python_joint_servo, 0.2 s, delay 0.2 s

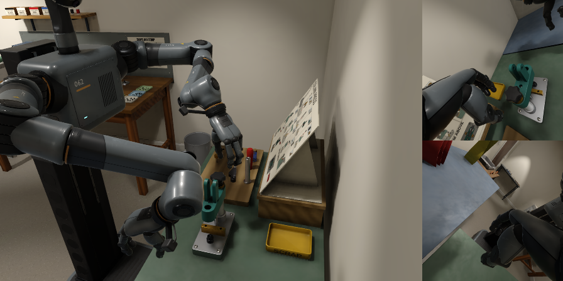R joints 84 65 -97 83 122 -105 -163, 499 -339 172, -9 12 -99, -98 -18 7, 56, tips 17 11 123, 27 83 125, 6 83 125, -13 40 67. L joints 74 55 -78 116 51 -57 55, 576 6 235, 4 3 -100, -84 54 -2, 44, tips 17 -16 123, 26 -76 125, 6 -77 124, -13 -40 66. Torso joints 709. Base. Camera 865 -737 742, -36 80 -48, 92 39 -4
right.servo_j([1.458, 1.133, -1.696, 1.442, 2.132, -1.828, -2.842])
right.gripper.move(0.056)
right.move_thumb(0.017, 0.011, 0.123)
right.move_index(0.027, 0.083, 0.125)
right.move_middle(0.006, 0.083, 0.125)
right.move_ring(-0.013, 0.040, 0.067)
left.servo_j([1.289, 0.960, -1.357, 2.026, 0.890, -0.992, 0.956])
left.gripper.move(0.044)
left.move_thumb(0.017, -0.016, 0.123)
left.move_index(0.026, -0.076, 0.125)
left.move_middle(0.006, -0.077, 0.124)
left.move_ring(-0.013, -0.040, 0.066)
torso.move(0.709)
base.move(0.000, 0.000, 0.000)

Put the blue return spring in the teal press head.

right.servo_j([1.452, 1.128, -1.698, 1.439, 2.128, -1.822, -2.842])
right.move_thumb(0.017, 0.010, 0.123)
left.servo_j([1.248, 1.040, -1.367, 2.065, 0.743, -1.150, 1.203])
left.gripper.move(0.036)
left.move_thumb(0.017, -0.021, 0.123)
left.move_index(0.026, -0.073, 0.125)
left.move_middle(0.006, -0.073, 0.124)
torso.move(0.712)
